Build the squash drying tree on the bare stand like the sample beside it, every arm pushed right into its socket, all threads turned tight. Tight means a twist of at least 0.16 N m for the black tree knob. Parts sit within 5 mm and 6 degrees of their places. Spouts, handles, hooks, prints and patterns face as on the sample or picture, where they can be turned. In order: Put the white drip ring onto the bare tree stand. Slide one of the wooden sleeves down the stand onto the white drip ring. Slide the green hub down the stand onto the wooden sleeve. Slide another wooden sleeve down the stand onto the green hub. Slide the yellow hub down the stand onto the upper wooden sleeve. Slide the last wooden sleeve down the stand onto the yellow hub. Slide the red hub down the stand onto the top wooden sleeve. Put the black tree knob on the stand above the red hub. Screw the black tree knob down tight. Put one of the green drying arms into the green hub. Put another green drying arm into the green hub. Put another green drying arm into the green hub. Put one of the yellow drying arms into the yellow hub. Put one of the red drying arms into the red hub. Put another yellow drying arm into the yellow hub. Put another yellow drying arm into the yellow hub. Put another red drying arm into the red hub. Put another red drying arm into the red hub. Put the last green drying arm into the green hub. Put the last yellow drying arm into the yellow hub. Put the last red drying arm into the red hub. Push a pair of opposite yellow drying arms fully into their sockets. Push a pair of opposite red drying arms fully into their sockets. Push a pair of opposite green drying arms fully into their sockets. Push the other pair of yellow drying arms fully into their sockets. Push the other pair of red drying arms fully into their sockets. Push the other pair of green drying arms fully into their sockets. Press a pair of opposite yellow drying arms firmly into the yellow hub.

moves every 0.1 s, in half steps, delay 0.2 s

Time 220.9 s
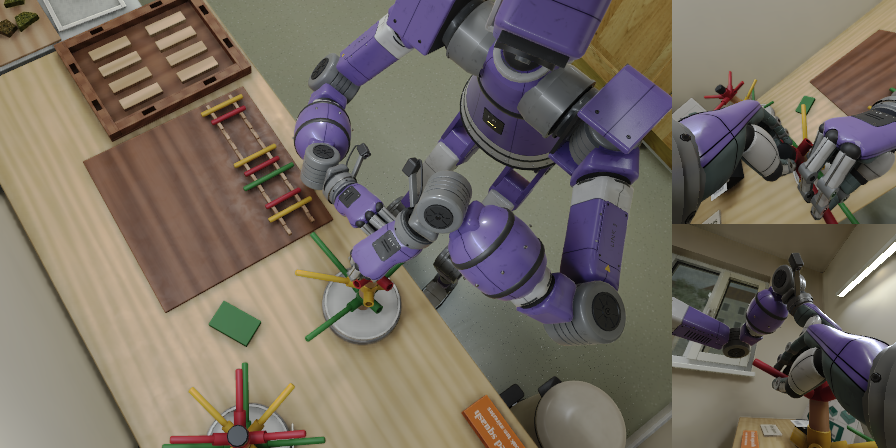C566 R549751353571532438497413451010t517533624i525558626m507559625r490543556e521785461 L536746341512599511586484548022t515474623i524439625m506435625r490457555e612724314

Rt500499500i499503500m500501500r500499502
R491496509t499500501m499501501r500499505
R477488526502500501500i499501500r500499505
R459494544511500510500r500499506
R441510555523498526500t499500500r500499505
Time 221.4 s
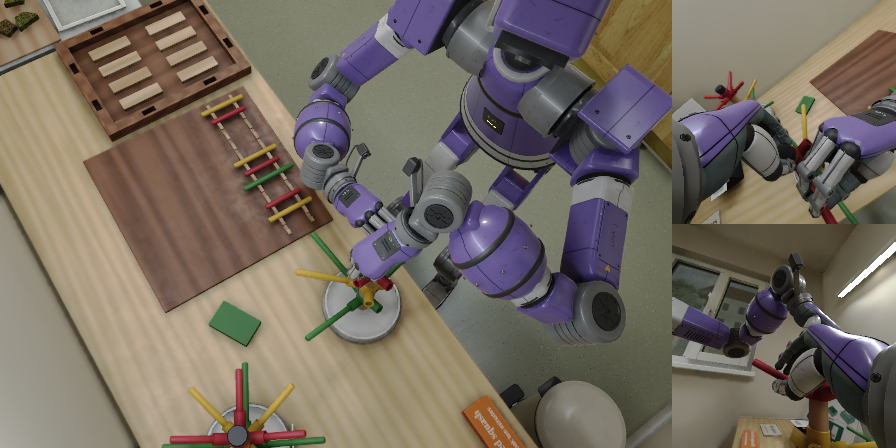C566 R548751354571532438497413451015t517531624i525562625m507561625r490542558e521784462 L536746341512599511586484548022t515474623i523438625m506435625r490457555e612724314

R431528561533498536500t499500500r500499504 L500508500
R424540562539498541500r500499502e430408567 L500504500
R420548562540498544500e442410558 L502500501499500497500
R416550564538496543500e460422546 L502496501497500501500
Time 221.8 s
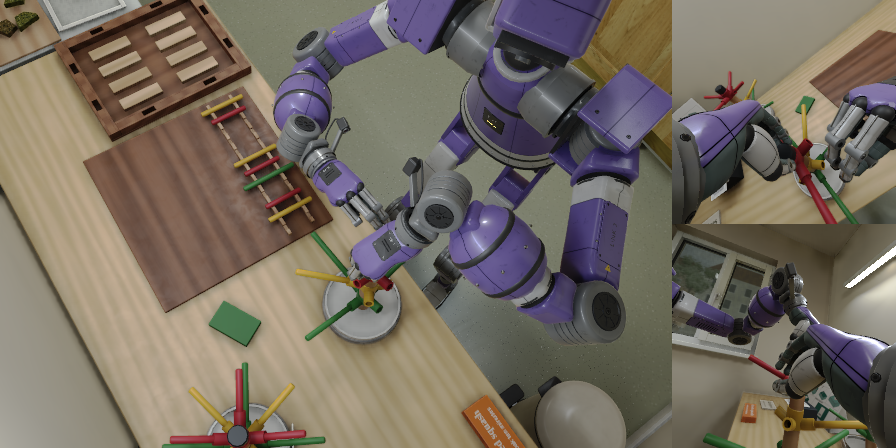C566 R537754365565552444510422439015t515532625i524562625m507562625r490541565e510774473 L536746342512599511586484548022t515474623i523439625m506435625r490457555e612724314

R414552568536496539500e474434541 L502494501498508504500
R412550571532496537500e482442538 L502492501498520504500
R413550574530496534500e488452535 L502492501500536504500
R414548577525496529500e494460533 L502492501499550506500t504461482i497519493m499520492
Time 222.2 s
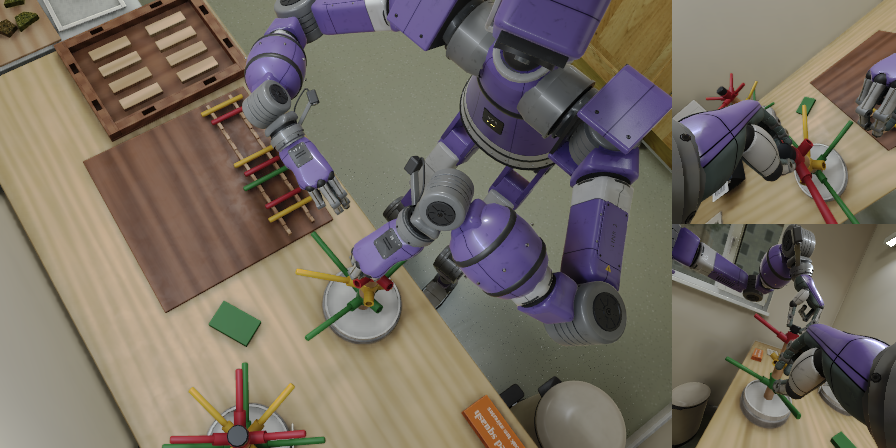C566 R519765380545582464532448421015t515532625i524562625m507562625r490540566e501757484 L536746342510599509588487546022t515474623i523438625m506435625r490457555e613724314

R415546579523496526500e500462534 L502492501499560506500
R415544584519496524500e503464533 L502494501499564506500
R416542587514494521500e506466535 L502494501500564504500
R419542593511494517500 L503494499502564501500i498520491m499521490
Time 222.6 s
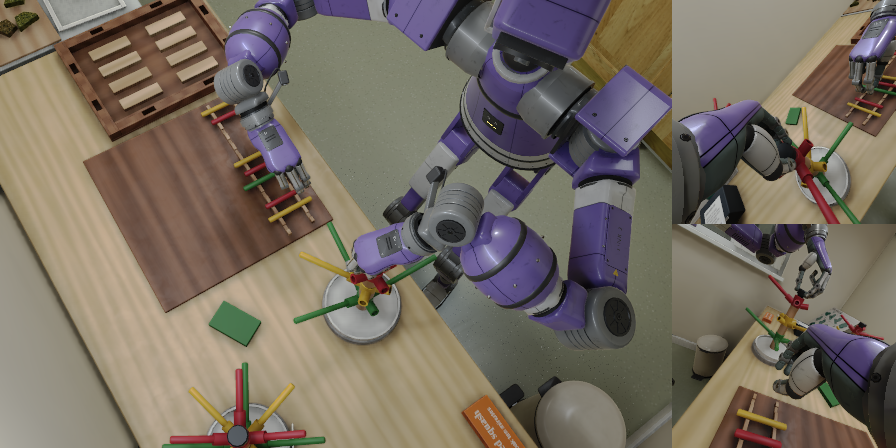C566 R499776396527595482543472414015t515532625i524562625m507562625r490540566e500748492 L536745342508600505598491515022t516473623i523437626m506434626r490457555e618727313

R424536593509496514500 L502494501500556500500
R426536597505496512500 L502494501500544500500
R429532600502496508500 L502496501501530498500
R430532606501496507500 L502498501
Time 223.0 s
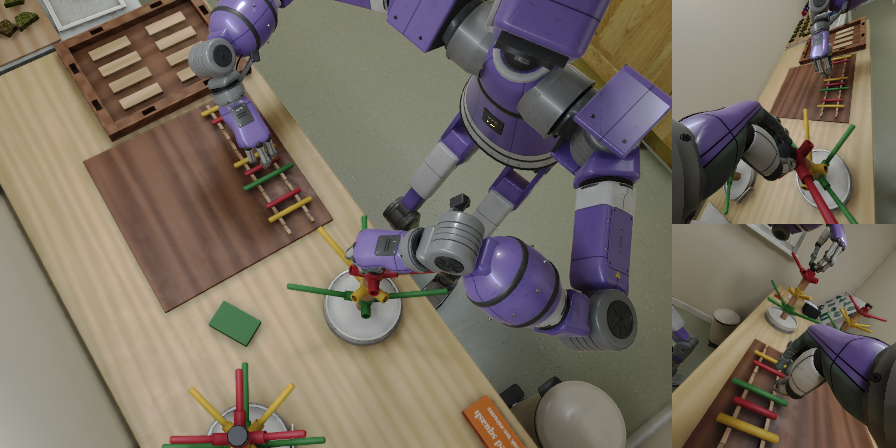C566 R481784416515599491549485414015t515532625i524562625m507562625r490540566e501741500 L537745341506600502595494471021t515472623i524438625m506434626r490457555e619729313

R437530602499496506500 L500500500
R445526595499498506500 L499502502498500499500
R455524585498498504500 L499504502
R463522571
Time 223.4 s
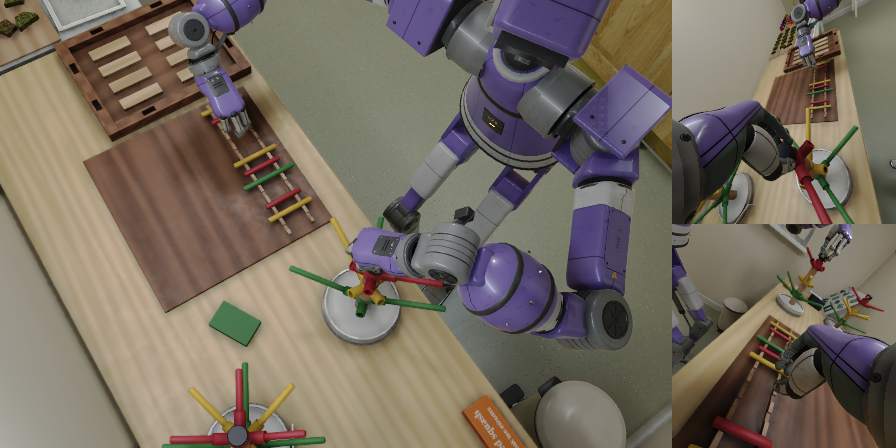C566 R467791438510599491552487415015t515532625i524562625m507562625r490540566e503737504 L537746341506600501591495458021t515472623i525438625m507434626r490457555e618730314

R469522558499498502500
R480522542499498502500 Li496518493m499522490
R489518526
R494510511500500500500
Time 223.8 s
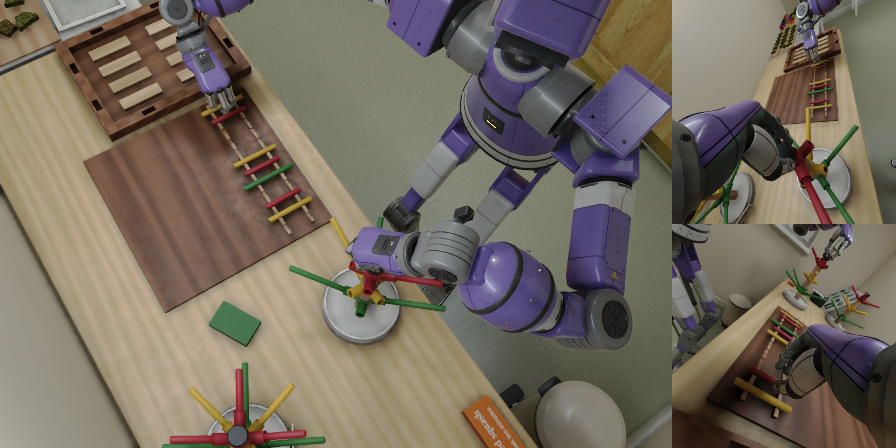C566 R458796454508599489553486416015t515532625i524562625m507562625r490540566e504738504 L537746341506600500591494458021t515473623i525438625m506435626r490457555e618730314

R499502502
hold
hold
hold
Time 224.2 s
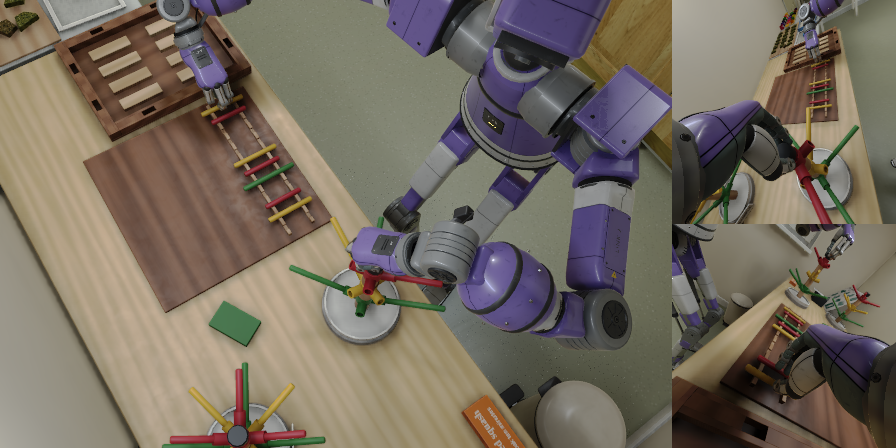C566 R457798457508599488553486417015t515532625i524562625m507562625r490540566e503740504 L537746341506600500591494458021t515473623i524438625m508434626r490457555e618730314

hold
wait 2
R500514500e498496499 Lt502480494i498509497m498512496
R502528501e498506495 L501502498501496498500t501500500i500501500m500501500
R500530500 L499502497500474496500t500501500i500499500m500499500
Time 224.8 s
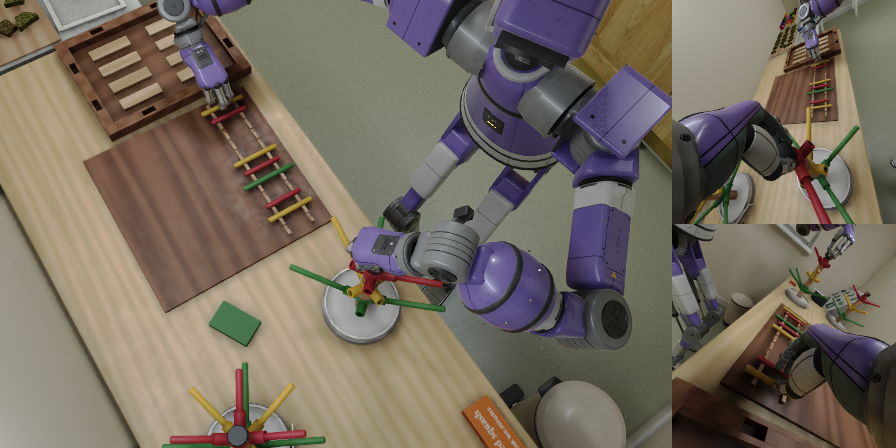C566 R457798457508599489553486417015t515532625i524562625m507562625r490540566e504739504 L537746341506600500591494458021t515473623i524438625m508434626r490457555e618730314

R500526500 L496502495499450493500t500501500i500498500m501499500
R500516500 L496500495498438492500t501501500i500498500m500498500
R500506500 L497498496498436492500t501502500i500497500m500498500
L497498496499436493500t501507500i499490500m499492499r500501504
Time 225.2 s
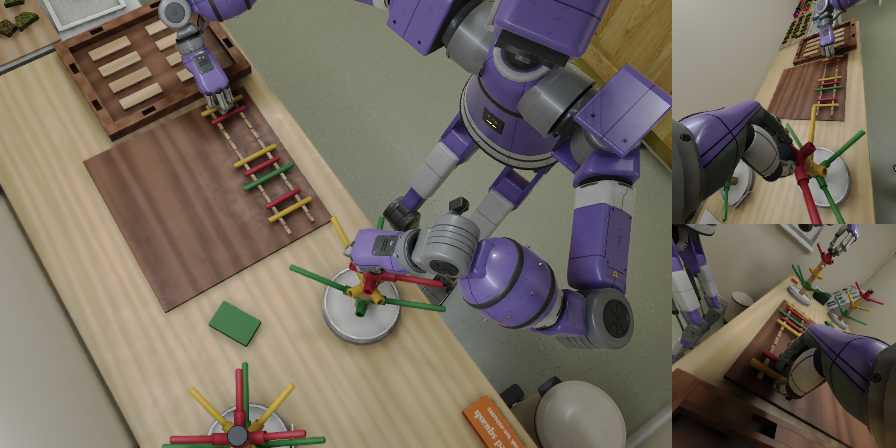C566 R457804457508599488553486417015t515532625i524562625m507562625r490540566e503742502 L536746341509600502597492475026t514476624i524436625m508432626r490457555e618729314

L497500496502436492500t501506500i499489499r500501505
L498500499502436492500t500502501i499493500m498496499r500501505
L498500499501440494500i500499500m499500500r500501506
Rm500501500 L498500499502462496500m499502500r500501505
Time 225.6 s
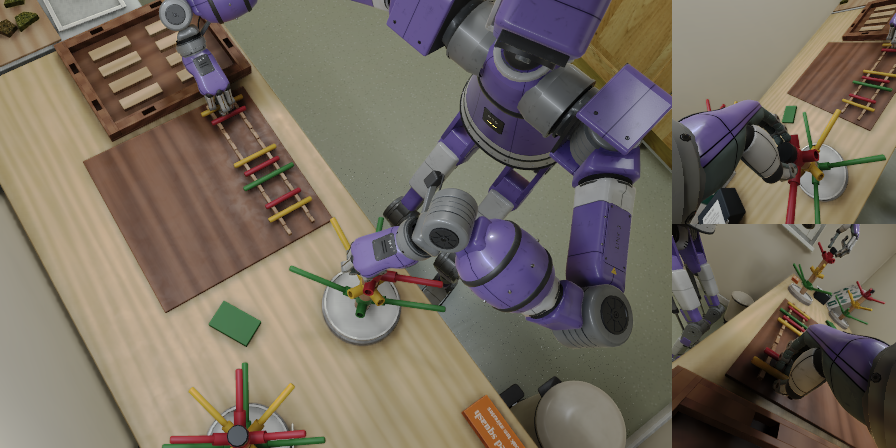C566 R457804457508599488553486417015t515532625i524562625m507561625r490540566e503742502 L536746341513599507597485521040t515481624i524427625m508425626r490458559e615725314

L500500500501486498500r500501504
hold
L500500500
hold
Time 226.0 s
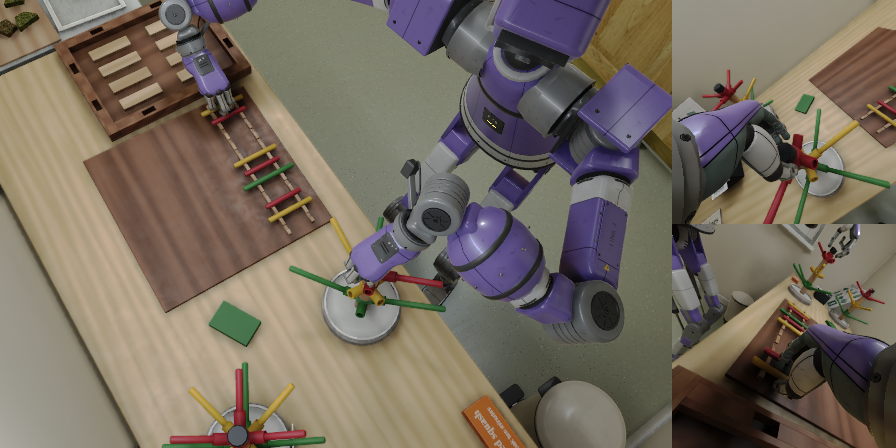C566 R457804457508599489553486417015t515532625i524562625m506561625r490540566e503742502 L536746341514598512586482548039t515480625i524426625m506426625r490459565e612724315

Rt500503500i500497500m500498500 Lt500497500i500503500m500503500
Rt500506500i500495500m500496500 L498500499t500494500i500505500m500505500
R500496500i500495500m500495500 Lm500505500
R501478498i499494500m500495500 L498500499t500495500i500505500m500505500
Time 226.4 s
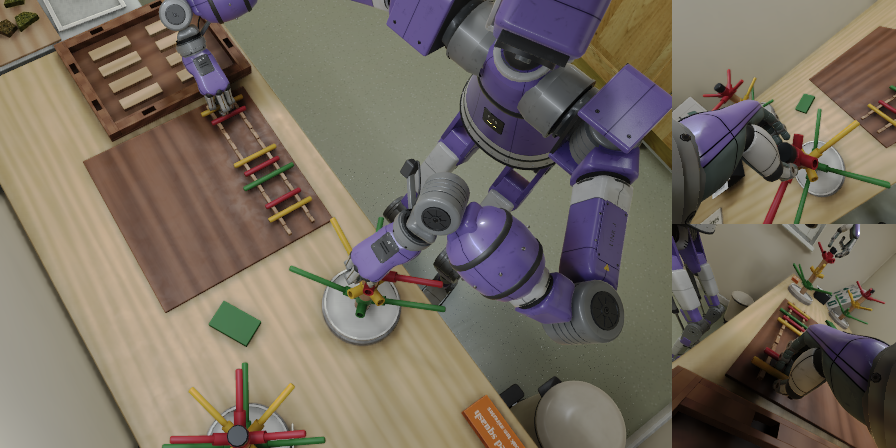C566 R457804457508599489553486417014t515532625i524561625m506561625r490540566e503742502 L536746341514598512586482548038t515480625i524427625m506427625r490460566e612724315

R504458493498500499500t501507498i499497499m500498499 Lt500500499i500505500m500505500
R525452466494498494500t502518493i498493497m499494496r500500498 Li500505500m500505500
R547458437488496489500t503528488i497489495m499490494r500500497 Li500505500m500501499
R566464417483496484500t503528487i497487494m499488493r500500497 Lt500499500i500505500m500500499
